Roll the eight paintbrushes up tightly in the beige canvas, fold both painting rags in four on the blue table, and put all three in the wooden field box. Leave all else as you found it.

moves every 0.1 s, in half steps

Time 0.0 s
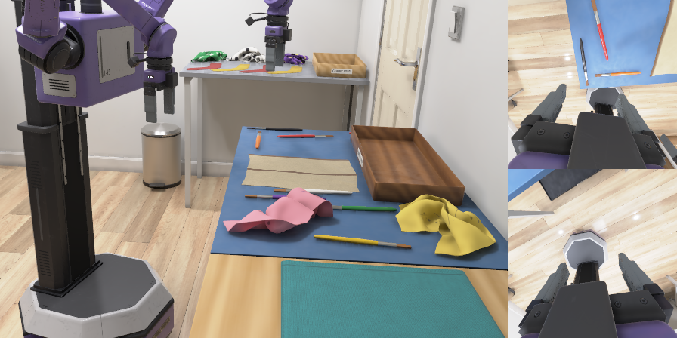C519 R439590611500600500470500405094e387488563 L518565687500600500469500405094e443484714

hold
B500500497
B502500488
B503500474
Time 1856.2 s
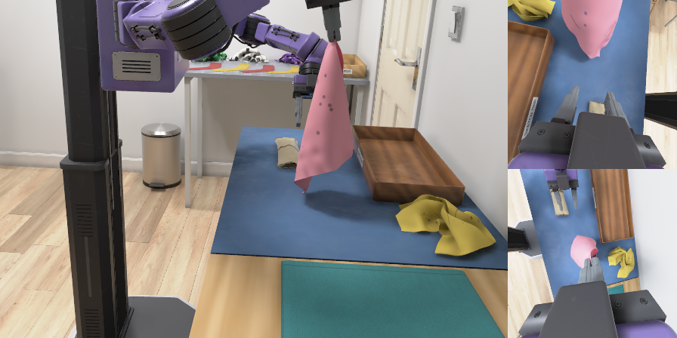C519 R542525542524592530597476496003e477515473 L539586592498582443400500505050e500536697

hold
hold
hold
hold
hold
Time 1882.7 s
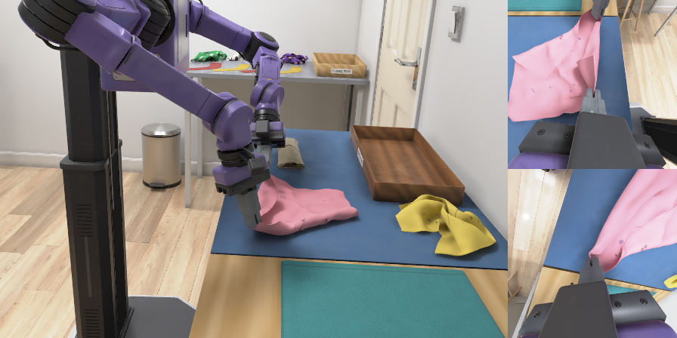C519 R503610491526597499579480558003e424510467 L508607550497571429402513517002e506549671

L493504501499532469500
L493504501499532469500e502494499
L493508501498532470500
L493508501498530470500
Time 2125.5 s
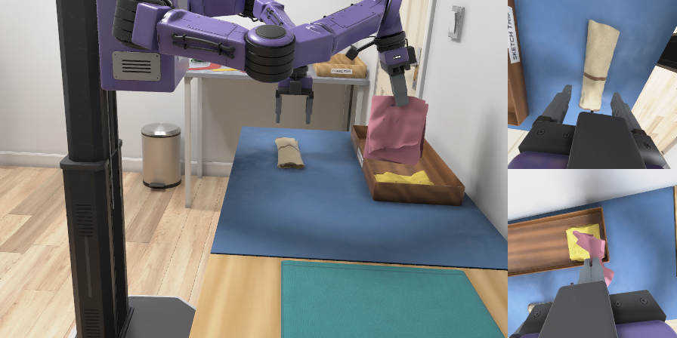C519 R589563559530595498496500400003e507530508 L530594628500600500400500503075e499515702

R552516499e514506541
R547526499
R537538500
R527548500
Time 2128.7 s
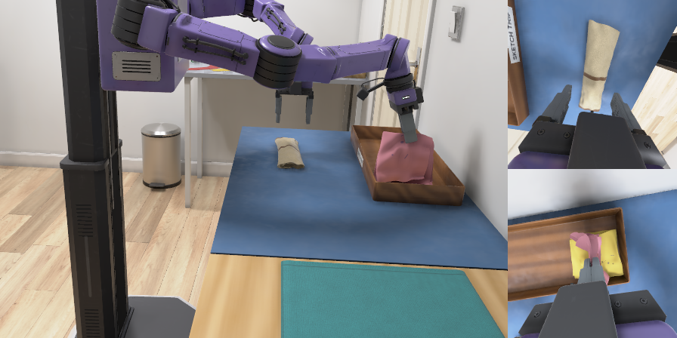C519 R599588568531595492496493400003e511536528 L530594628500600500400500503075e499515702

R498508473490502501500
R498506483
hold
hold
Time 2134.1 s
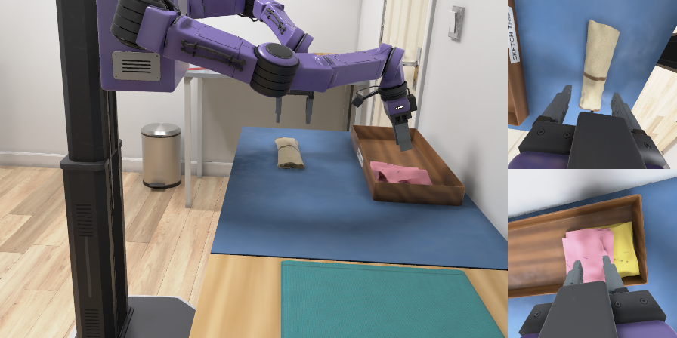C519 R597593575531595502495504400039e510540526 L530594628500600500400500503075e499515702

hold
hold
hold
R506506498500496500500
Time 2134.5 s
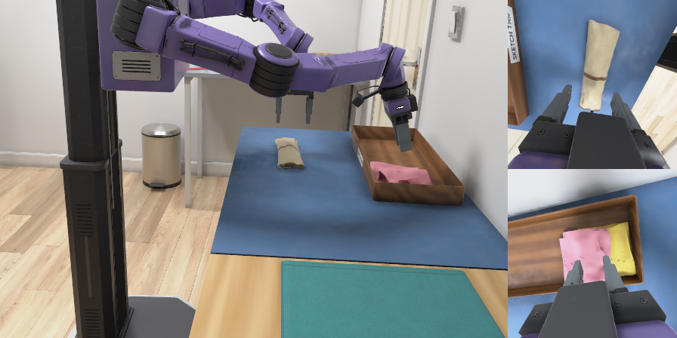C519 R597593573531595502495504400039e510540525 L530594628500600500400500503075e499515702

R512512495502492499497
R519522491502486499500
R522530489503482500497
R524536487503478500500
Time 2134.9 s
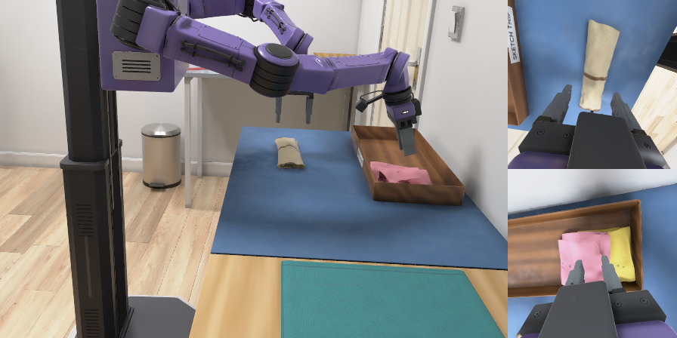C519 R599595572531595504501504400035e510540527 L530594628500600500400500503075e499515702

R524538487503478500497
R521540490504478499500
R518542493504480499500
R513548494
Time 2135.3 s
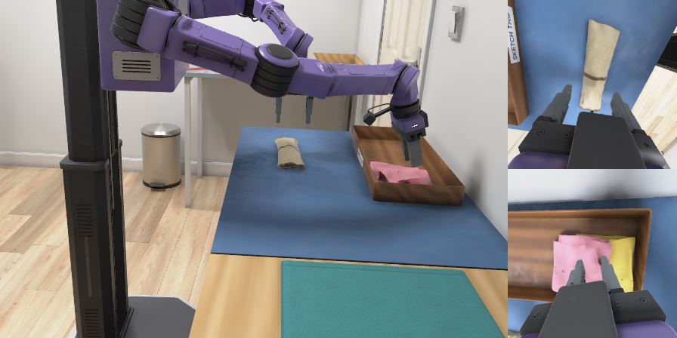C519 R603602571529595510514506401032e510541531 L530594628500600500400500503075e499515702

R512550495
R507546496499498498500
R506536498499498498496
R503522500
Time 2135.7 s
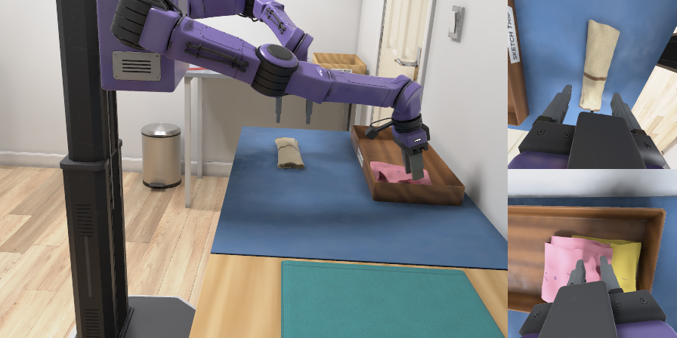C519 R604610570529595512518507402030e510542537 L530594628500600500400500503075e499515702

R502512499500500500496
hold
R500502500500500500496
hold
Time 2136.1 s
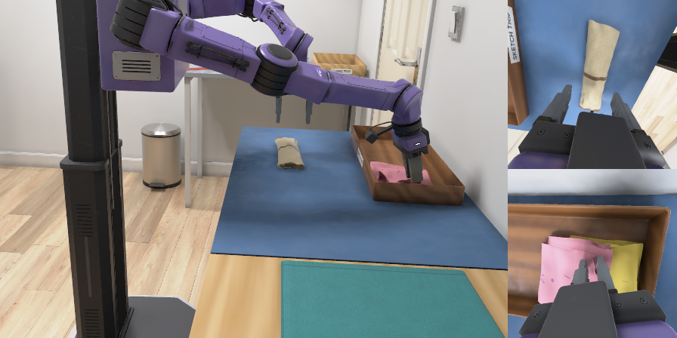C519 R605612570529595512518507402020e510542539 L530594628500600500400500503075e499515702

R500500500500500500496
hold
R500500500500500500496
hold
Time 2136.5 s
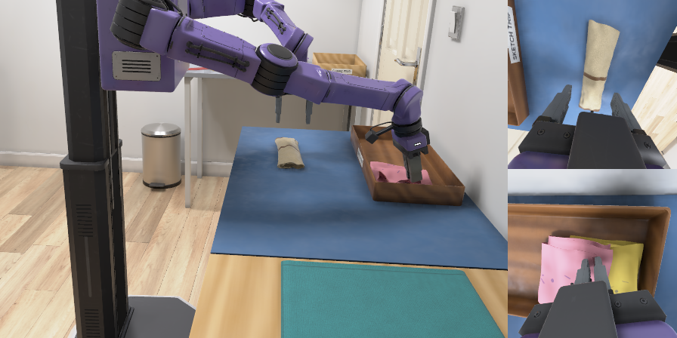C519 R605612570529595512518507402012e510542539 L530594628500600500400500503075e499515702

R500500500500500500497
hold
R500500500500500500497
hold
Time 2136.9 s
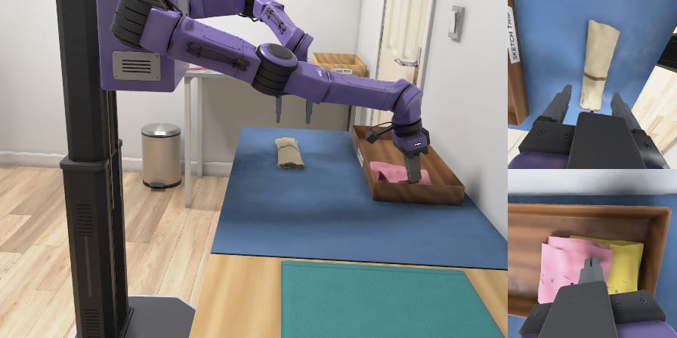C519 R605612570529595512518507402002e510542539 L530594628500600500400500503075e499515702

hold
hold
R500500500500500500497
hold
hold
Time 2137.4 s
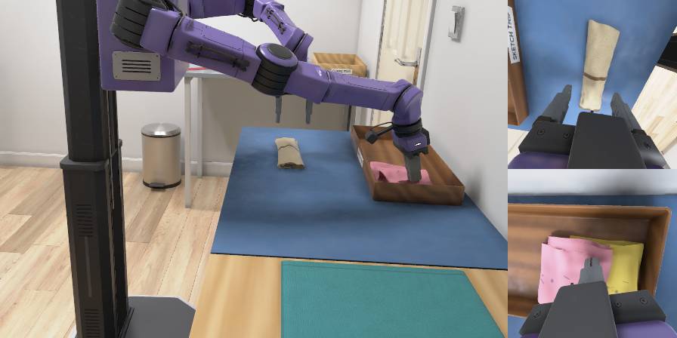C519 R605612570529595512518507402002e510542539 L530594628500600500400500503075e499515702

R500498500500500500505
hold
hold
hold
hold
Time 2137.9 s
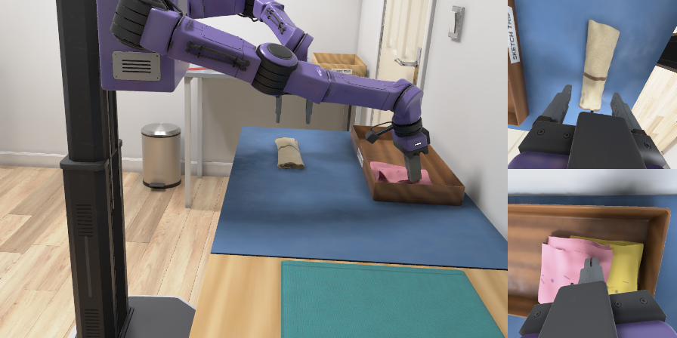C519 R605612570529595512518507402002e510542539 L530594628500600500400500503075e499515702

R500498497504504499500
R502496493510508496500e497518469
R502492487517512496500
R504490483523514496500
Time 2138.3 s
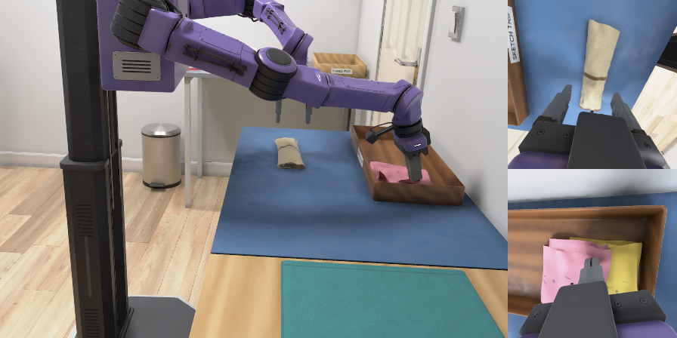C519 R605611569531594516514513402002e510544535 L530594628500600500400500503075e499515702

R506492479526516496500
R506496479526518496500
R506500479526518496500
R506500482526516496500
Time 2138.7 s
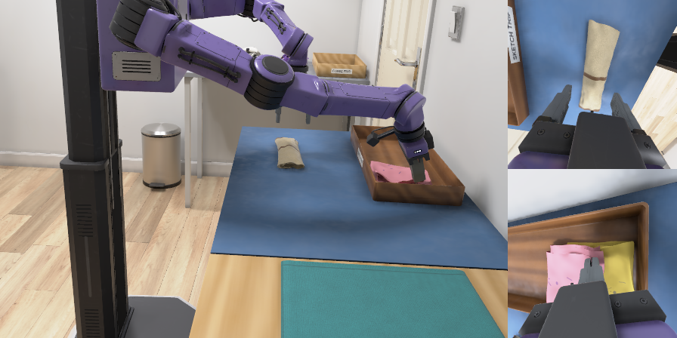C519 R606611565535590527505527404002e508547527 L530594628500600500400500503075e499515702

R504500483524514497500
R504502486520510499500
R505500490513506499500
hold
